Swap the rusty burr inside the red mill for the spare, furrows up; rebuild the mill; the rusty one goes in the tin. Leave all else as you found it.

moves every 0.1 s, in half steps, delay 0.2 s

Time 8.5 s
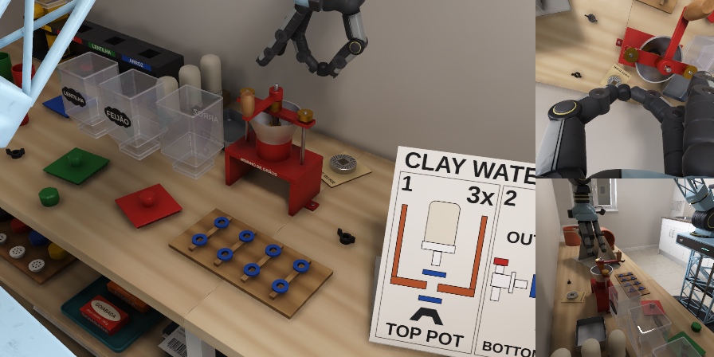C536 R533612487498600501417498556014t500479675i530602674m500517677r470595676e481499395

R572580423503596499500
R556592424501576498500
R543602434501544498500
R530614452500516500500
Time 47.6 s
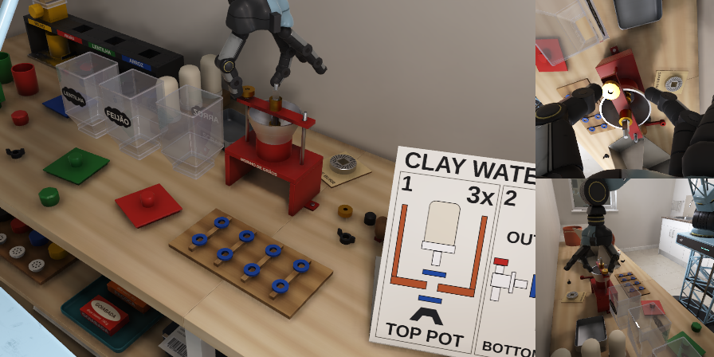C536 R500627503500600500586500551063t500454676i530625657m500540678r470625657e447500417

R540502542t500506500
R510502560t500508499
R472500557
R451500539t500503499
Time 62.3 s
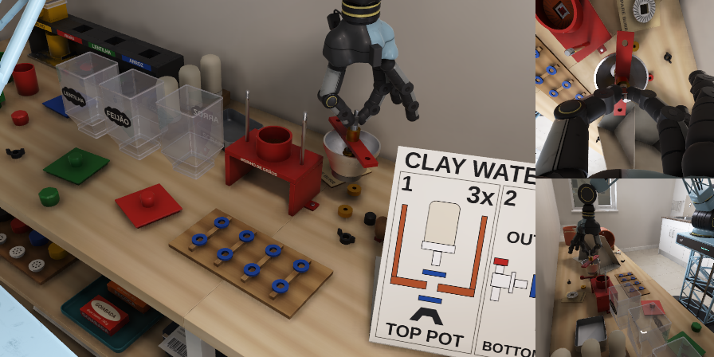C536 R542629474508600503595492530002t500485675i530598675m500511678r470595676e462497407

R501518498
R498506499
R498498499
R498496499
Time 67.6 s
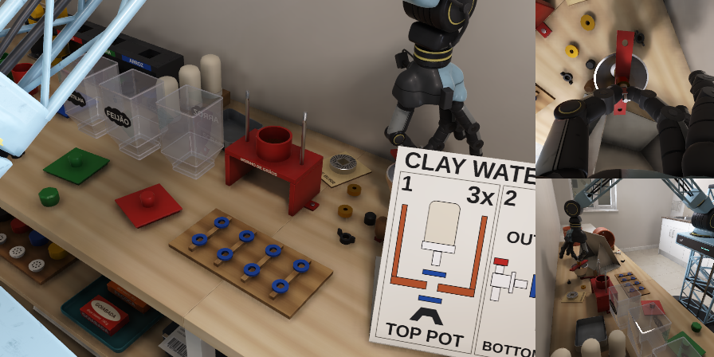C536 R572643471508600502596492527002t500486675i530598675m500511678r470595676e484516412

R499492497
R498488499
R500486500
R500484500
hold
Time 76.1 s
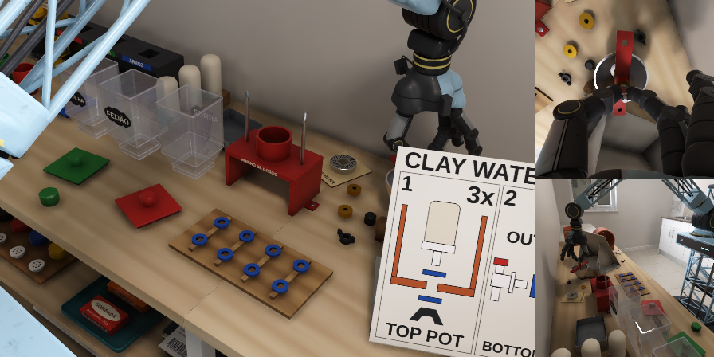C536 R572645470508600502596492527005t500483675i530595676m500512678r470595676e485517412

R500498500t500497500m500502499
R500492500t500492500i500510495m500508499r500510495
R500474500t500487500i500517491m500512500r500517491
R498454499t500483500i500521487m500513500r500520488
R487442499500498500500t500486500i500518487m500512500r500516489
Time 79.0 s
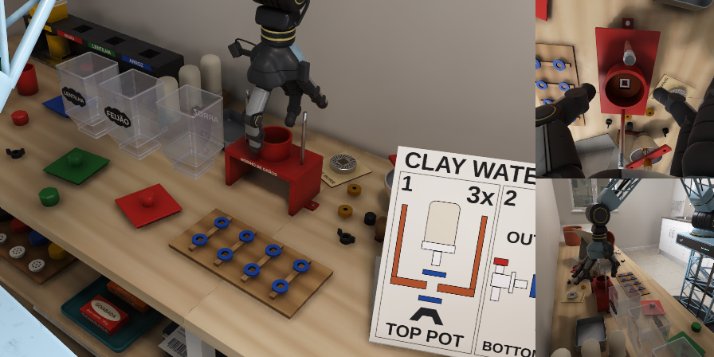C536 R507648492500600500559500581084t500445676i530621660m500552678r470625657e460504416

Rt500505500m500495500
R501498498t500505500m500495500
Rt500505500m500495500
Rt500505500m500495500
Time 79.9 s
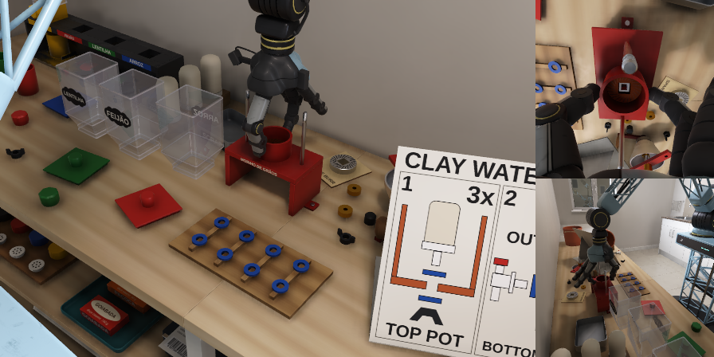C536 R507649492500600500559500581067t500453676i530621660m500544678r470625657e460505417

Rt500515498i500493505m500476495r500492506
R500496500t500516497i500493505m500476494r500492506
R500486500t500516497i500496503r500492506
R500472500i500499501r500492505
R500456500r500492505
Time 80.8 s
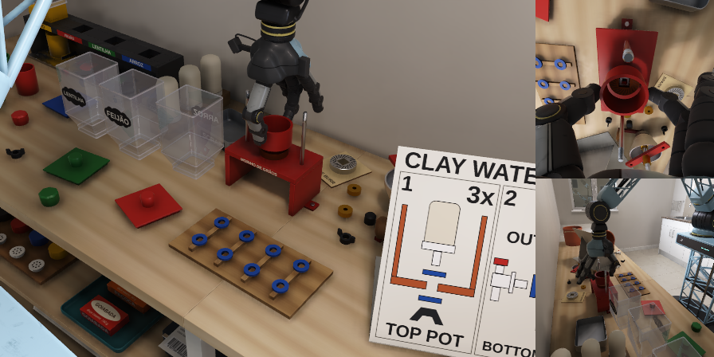C536 R507640492500600500559500581064t500455676i530608670m500542678r470606670e458500412

R457440441i500495503r500494503
R438458419r500495502
R424470406i500498501r500497501
R415484402i500498501
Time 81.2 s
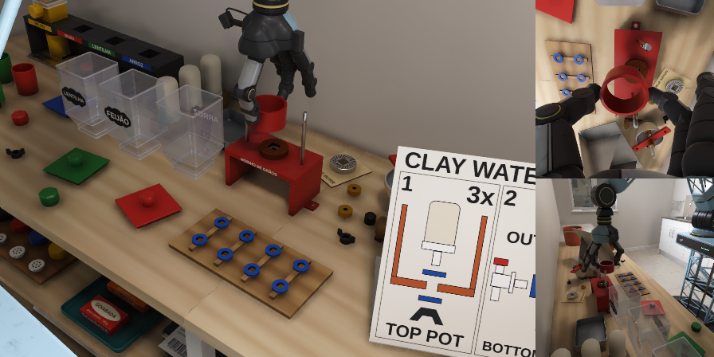C536 R502628485500600501559500581064t500455676i530606671m500542678r470597675e453491404

R408494408
R399508421497496501500
R391516435497494501500i500498501
R386524455497488501500
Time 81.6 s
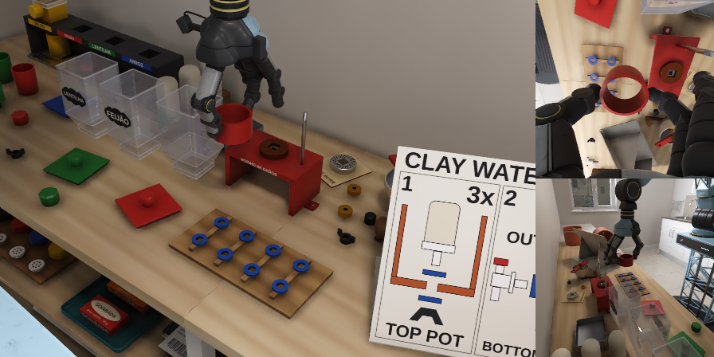C536 R483624463500600501559499581064t500455676i530603673m500542678r470594676e440477386

R383530471499480502500
R383540491500476500500
R384548504500476500500i500498501
R384556518499476502500
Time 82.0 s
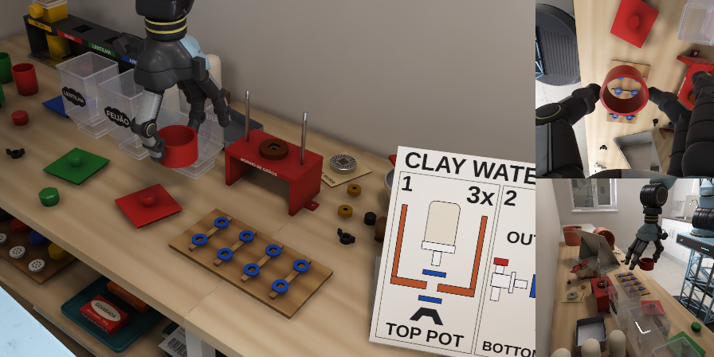C536 R459630455500600501550499587064t500455676i530601674m500542678r470594676e433474383

R388562524499476502500
R397572528500476500500e467534573
R407580530502476501500e466542579
R424590527502478501500
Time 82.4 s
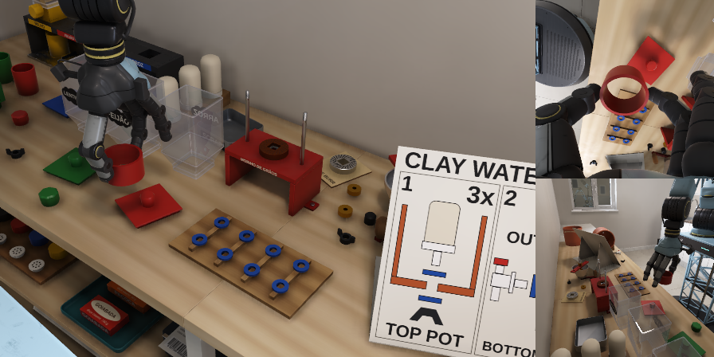C536 R436643459501600500534500594064t500455676i530600675m500542678r470594676e426480395

R443594520502480501500
R465586510502486501500
R482572505
R497550503
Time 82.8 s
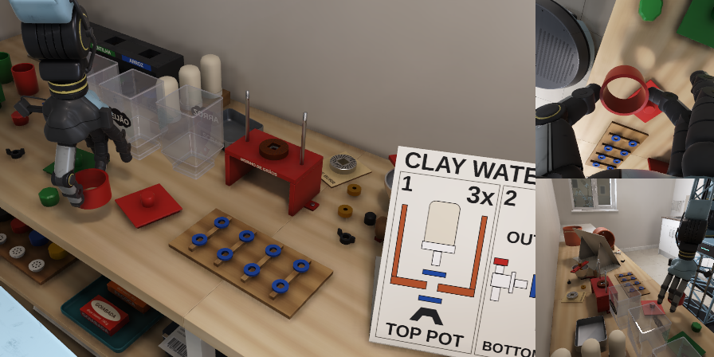C536 R422659463501600500521499598064t500455676i530600675m500542678r470594676e421488408

R502532501
R502514501
hold
hold
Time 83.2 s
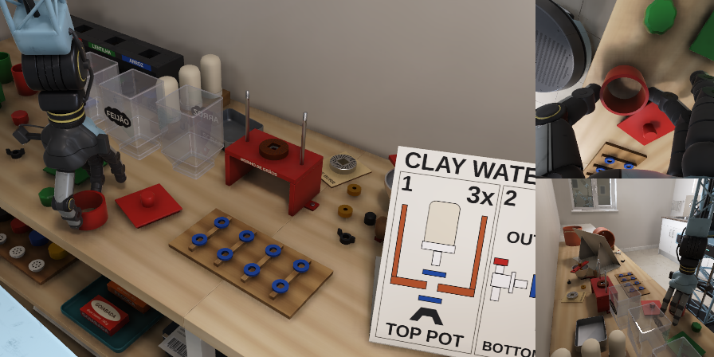C536 R420672464500600501518499598064t500455676i530600675m500542678r470594676e420496418

Rt500512498i500499500m500481496
Rt500504499m500494499
Rt500499500i500501500m500501500
Ri500501500
Rt500499500
R500496500t500499500m500501500
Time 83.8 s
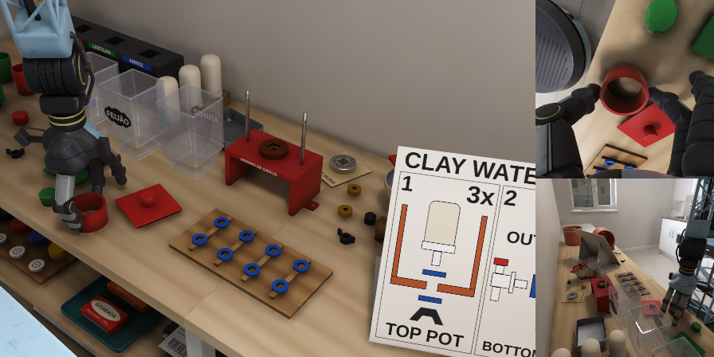C536 R420672464500600501518499598066t500454676i530599675m500543678r470594676e420496418

Rt500497500i500501499m500503500r500502499
R500492500t500493500i500509494m500507500r500511495
R501474498t500491500i500514491m500508500r500517491
R503450499t500494500i500516489r500521488
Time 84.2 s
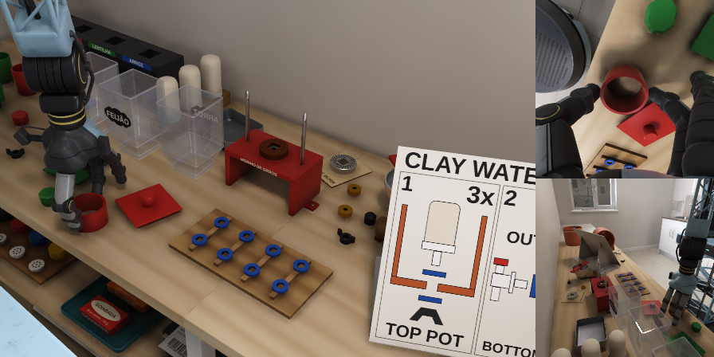C536 R420671464500600501518499598071t500452676i530600674m500546678r470595676e420496417

R508420501t500497500i500516489m500503500r500518488
R517400506500502500500i500512491r500514490
R534388511499508502500i500508494r500508493
R554388516497512501500i500504497r500505496
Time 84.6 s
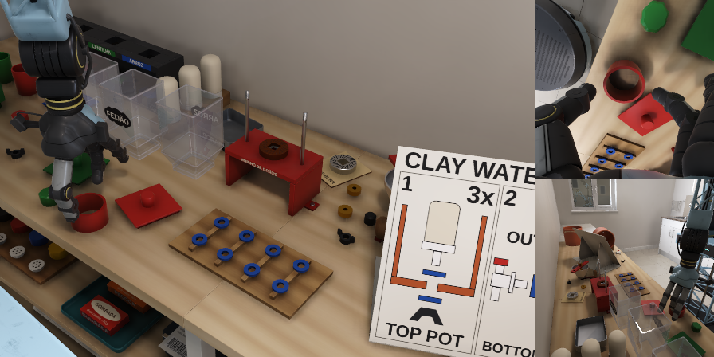C536 R420662464500600502518498598084t500445676i530616664m500552678r470616664e421490410

R575396523497514501500
R589406527498514499500
R602418531498516499500
R610430534500516500500
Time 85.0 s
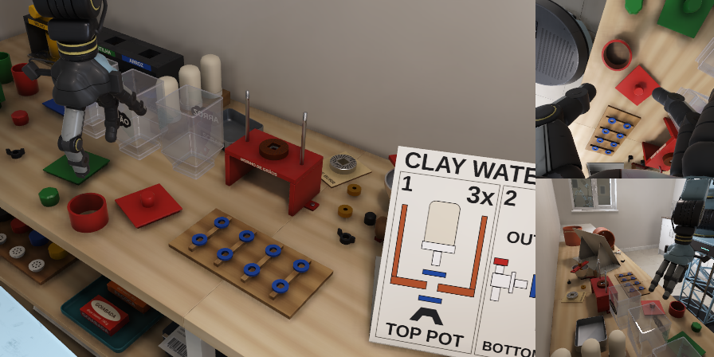C536 R433637468500600501526499596084t500445676i530624658m500552678r470625657e427478392

R616442535500516500500
R620450535498514499500
R624460536498514499500
R625470539500516500500
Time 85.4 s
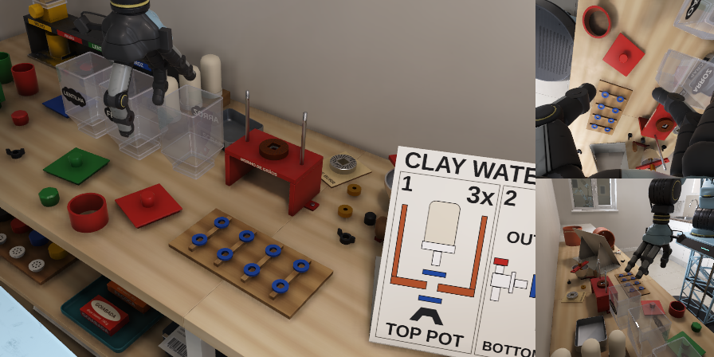C536 R452624474500600501536499593084t500445676i530624657m500552678r470625657e432477389

R629480539500516500500
R628490538500516500500
R626508537501514498500
R620524535501514498500
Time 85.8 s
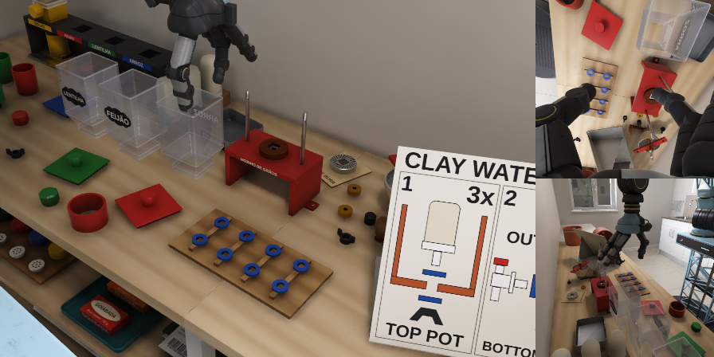C536 R481617483499600500547500588084t500445676i530624657m500552678r470625657e444484396

R597544529501514498500
R569562522501512498500
R535586509501508498500
R512598503501506498500
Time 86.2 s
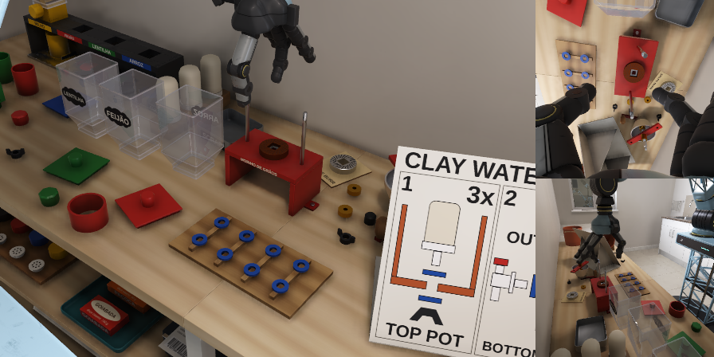C536 R504623489499600500555501583084t500445676i530624657m500552678r470625657e455494406

R501590498
R496564498
R498532499
hold
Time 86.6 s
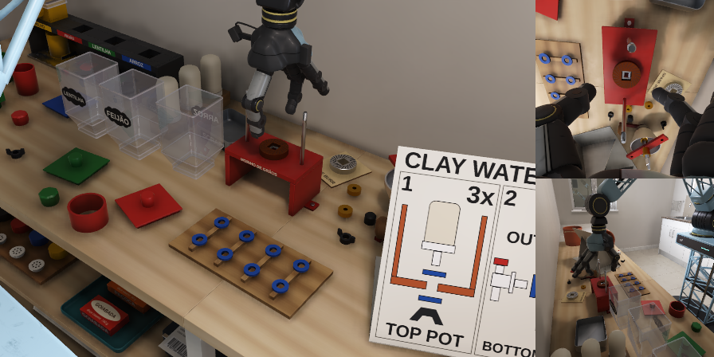C536 R507639490500600499558501581084t500445676i530624657m500552678r470625657e458500412

hold
hold
hold
R501520503500502500500t500502500m500498500
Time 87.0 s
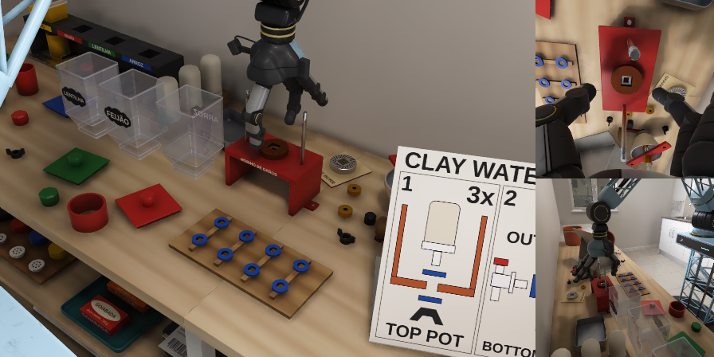C536 R507643490500600500558500581084t500445676i530624657m500552678r470625657e459502414

R500540504t500505500m500495500
R501552507
R500546504t500505500m500495500
R499526502t500505500m500495500
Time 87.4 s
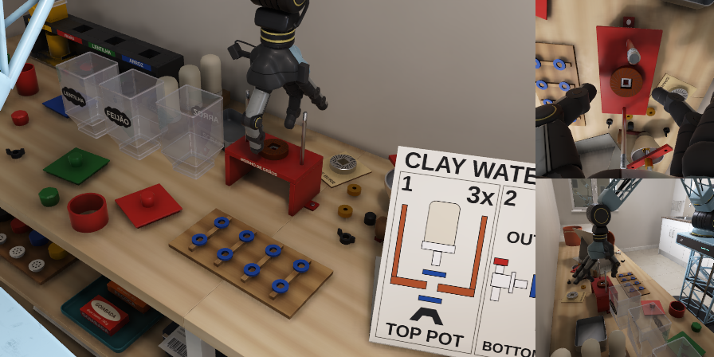C536 R507649491500600500559500581079t500447676i530624657m500550678r470625657e461505417

R500510500t500505500m500495500
Rt500505500m500495500
Rt500505500m500495500
Rt500505500m500495500
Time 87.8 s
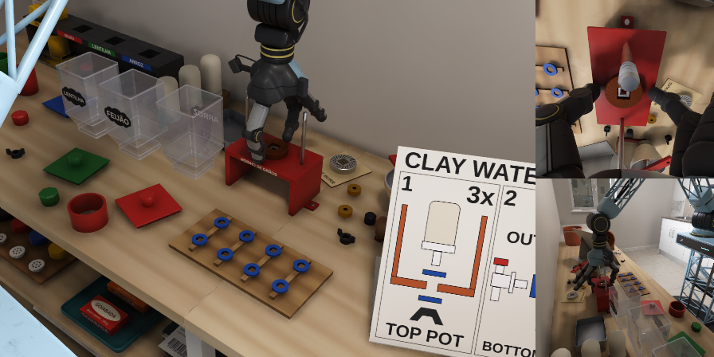C536 R507653492500600500559500581069t500452676i530624657m500545678r470624657e461507418

Rt500505500m500495500
Rt500505500m500495500
Rt500505500m500495500
Rt500501500m500495500
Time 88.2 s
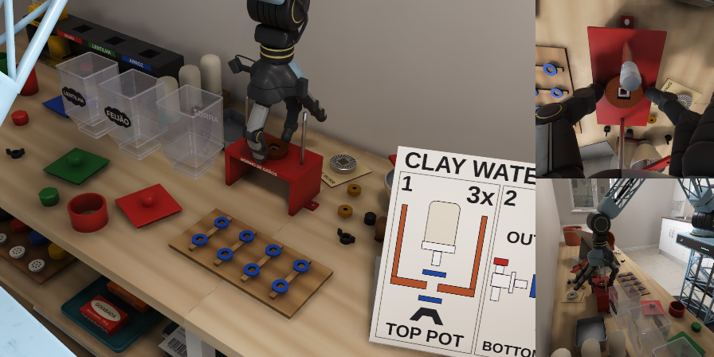C536 R507653492500600500559500581060t500457676i530624657m500541678r470624657e461507418

Rt500499500m500495500
Rt500501500m500499500
Rt500508499i500497502m500490498r500498501
Rt500516497i500494505m500480495r500495505
Rt500519495i500493506m500473492r500493506
R500498500i500492506r500492506
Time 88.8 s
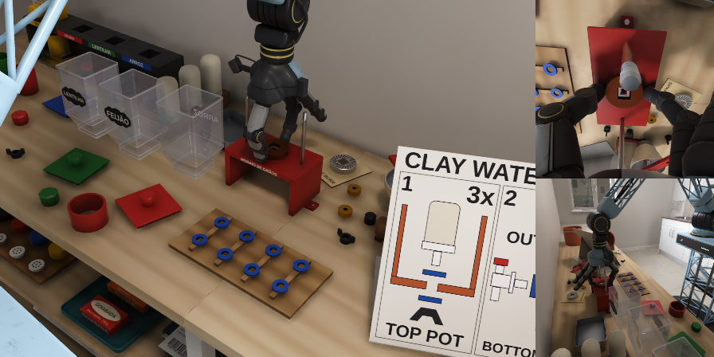C536 R507653492500600500559500581054t500460676i530623659m500537678r470623658e461507418

R500486500t500519495i500492506m500473492r500492506
R500468500500502500500i500492506r500492506
R500440500500510500500i500492505r500492505
R500416500500522500500i500492505r500492505
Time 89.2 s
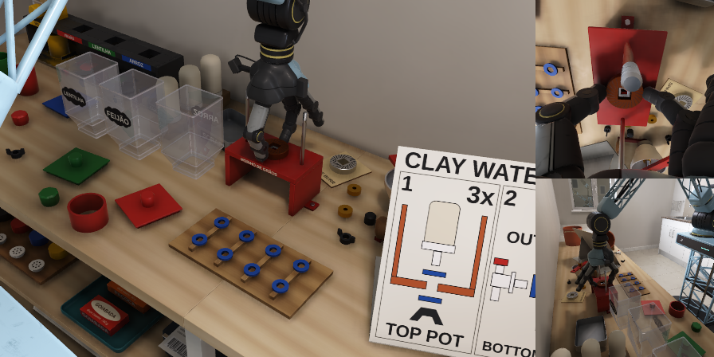C536 R507653492500600500559500581051t500462676i530615665m500536678r470615665e461507418

R502392501500540500500i500492505r500492505
R501384503500554500500i500492505r500492505
R501400512501554498500i500492504r500492504
R500428529500548500500
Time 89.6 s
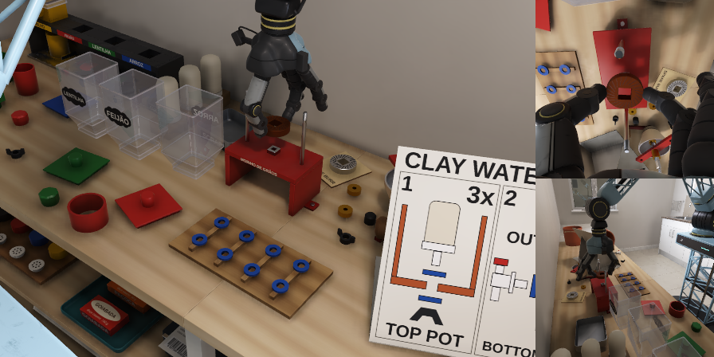C536 R507634492500600500574500567051t500462676i530605672m500536678r470605671e454497411

R501462566500550500500
R499492603498558499500i500496501r500496502
R486520623499564497500
R470542625501564498500
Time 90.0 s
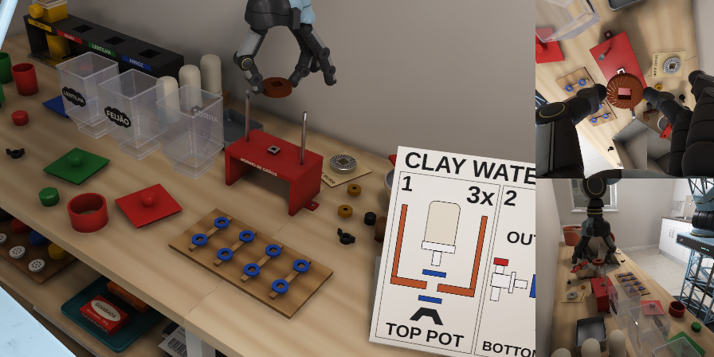C536 R507621501500600501594500534051t500462676i530597675m500536678r470598675e449501417

R449558608501546498500
R436574594501522498500
R424588575503506499500e463570558
R424598560e463566552
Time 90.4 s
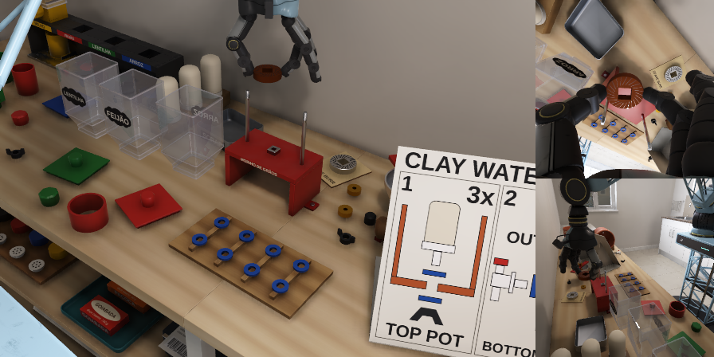C536 R501628522501600499600499498051t500462676i530594676m500536678r470595677e446515431

R436606544e474562543
R451610530
R473594516
R489568506
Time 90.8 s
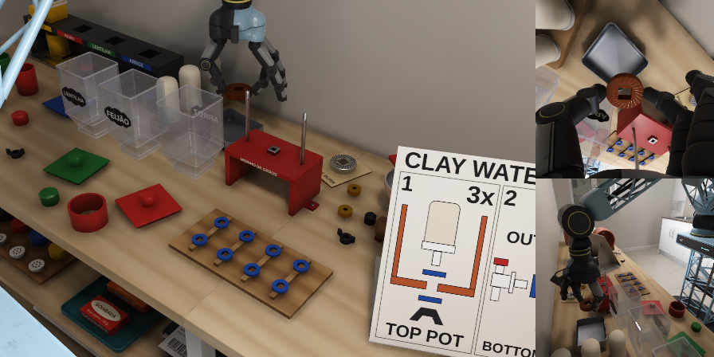C536 R485651536501600499600499495051t500462676i530594676m500536678r470595677e439533444

R498534499
hold
hold
hold
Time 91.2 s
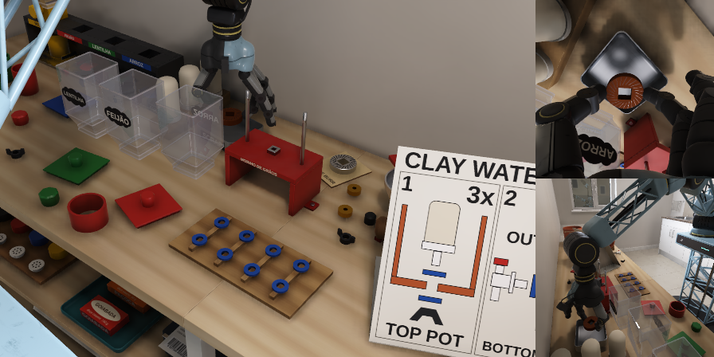C536 R483663538501600500600499496051t500462676i530594676m500536678r470594677e439538446

R504514506
R504530511
R503546508
R500548504
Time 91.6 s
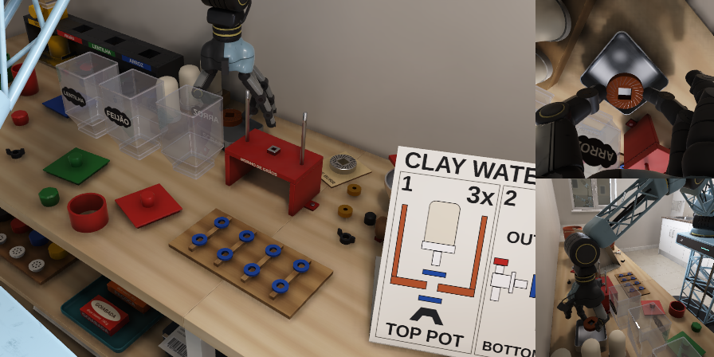C536 R483664538501600500600499496051t500462676i530594676m500536678r470594677e439539447

R500538500
R500528500
R500512500
hold
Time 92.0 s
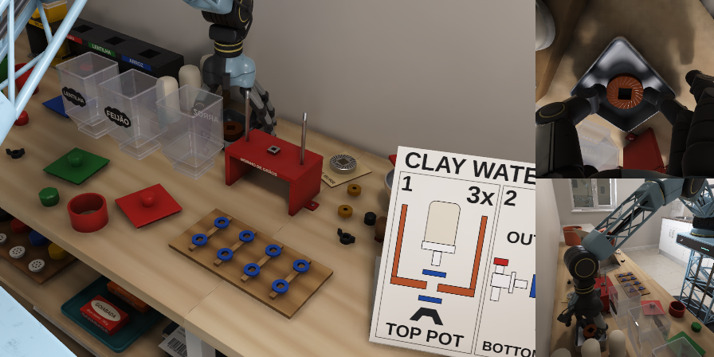C536 R483674540501600500600499496051t500462676i530594676m500536678r470594677e440546449

hold
Rt500509498m500486497
R501500498t500499500m500499500
Rm500501500
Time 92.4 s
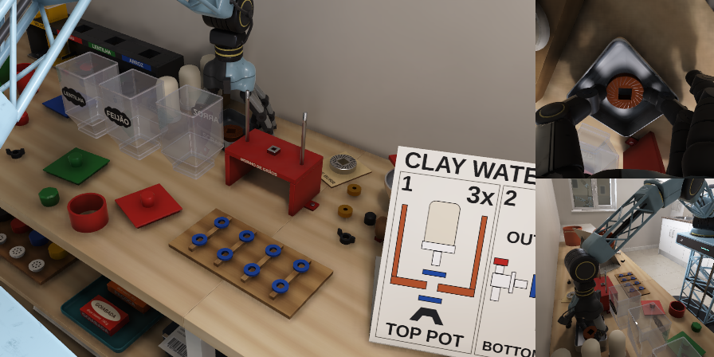C536 R483675540501600500600499496052t500462675i530594676m500537678r470594677e441546449

Rt500499500
Rt500499500
R500498500t500498500i500502499m500501500r500502499
Rt500494500i500506498m500504500r500506497
R500492500t500491500i500518491m500508500r500517491
R500474500t500493500i500520489m500506500r500517490
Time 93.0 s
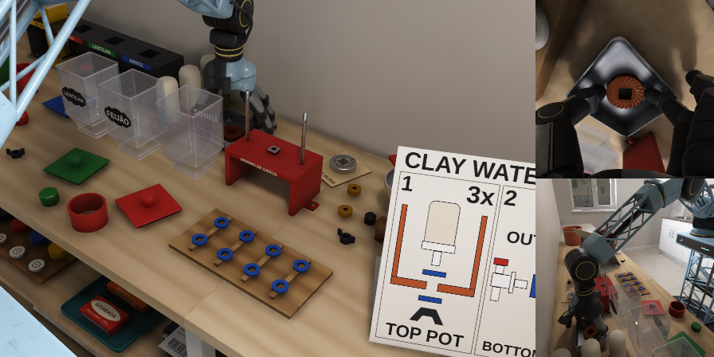C536 R483675540501600500600499496056t500460675i530594676m500539678r470595677e441546449

R500448500t500496500i500518488r500516490
R500416500i500514490r500513490
R501392498i500510492r500512491
R509388491r500509493
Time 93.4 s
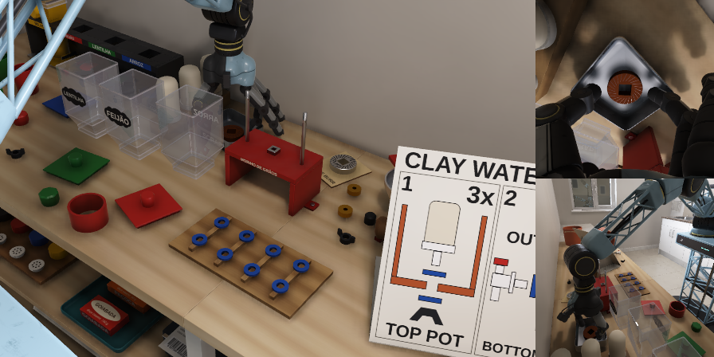C536 R483668540501600500600499496070t500452675i530616664m500546678r470614666e440540447

R518398480498496499500i500503497
R533416462498474499500
R542432451499448502500r500501499
R548450447499430502500i500501499
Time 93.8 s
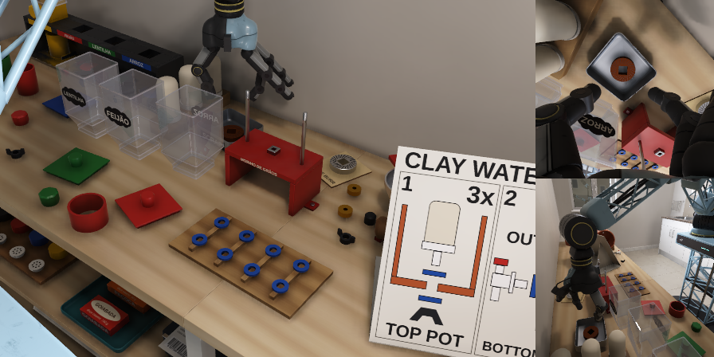C536 R485648538502600501600498497070t500452675i530623658m500546678r470624658e439530442

R550464448497420501500
R549474450497416501500
R553476451499416502500
R558480454499416502500
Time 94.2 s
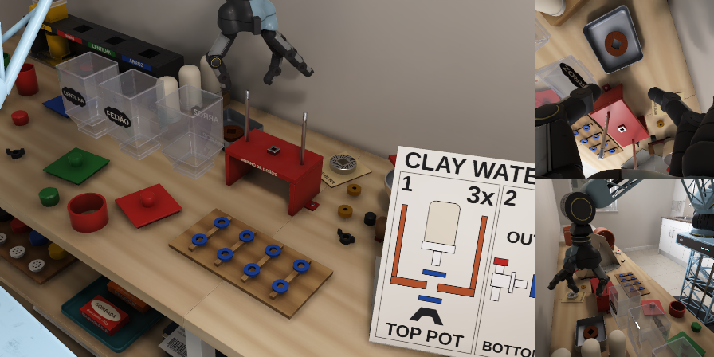C536 R494637528501600501591498541070t500452675i530624657m500546678r470623658e447518433

R561488457499416502500
R564492461499416502500
R568498465499416502500
R571502473500416500500
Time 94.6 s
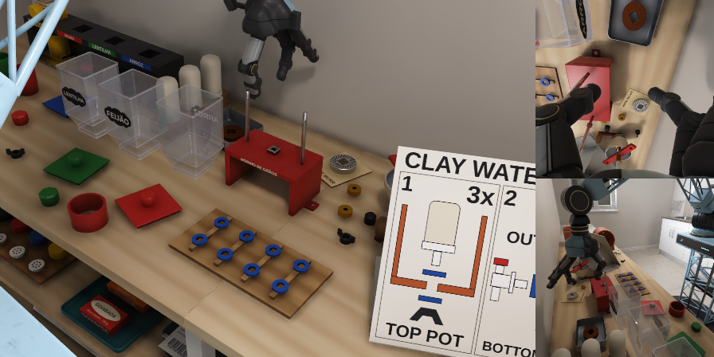C536 R507633517500600501545499589070t500452675i530624657m500546678r470623658e462513423

R573506480500416500500
R573510485498416499500
R574516487498416499500
R577528491500418500500
